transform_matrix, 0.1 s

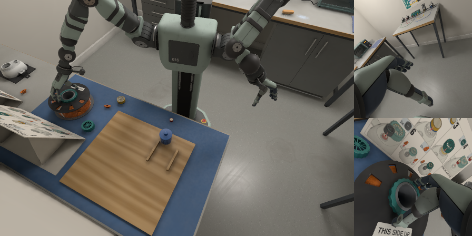R 375 -538 903, -1 1 -100, 88 -47 -1, 81, tips 13 -15 101, 18 91 104, 3 95 103, -10 95 100. L 329 378 1041, 25 16 -96, 54 -84 0, 81, tips 13 10 103, 18 -89 104, 3 -89 105, -11 -90 102. Base. Camera 900 116 1631, -57 -10 -82, -20 98 2
right matrix: 0.469 0.883 -0.011 0.375 0.883 -0.469 0.010 -0.538 0.004 -0.015 -1.000 0.903; gripper: 0.081; thumb: 0.013 -0.015 0.101; index: 0.018 0.091 0.104; middle: 0.003 0.095 0.103; ring: -0.010 0.095 0.100
left matrix: 0.805 0.539 0.248 0.329 0.515 -0.842 0.160 0.378 0.295 -0.001 -0.955 1.041; gripper: 0.081; thumb: 0.013 0.010 0.103; index: 0.018 -0.089 0.104; middle: 0.003 -0.089 0.105; ring: -0.011 -0.090 0.102
base: 0.000 0.000 0.000

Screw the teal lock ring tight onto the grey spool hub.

right matrix: 0.043 0.999 -0.009 0.376 0.999 -0.043 0.011 -0.539 0.011 -0.010 -1.000 0.902; index: 0.018 0.094 0.102; ring: -0.010 0.095 0.099
left matrix: 0.805 0.539 0.248 0.330 0.515 -0.842 0.160 0.378 0.295 -0.001 -0.955 1.041
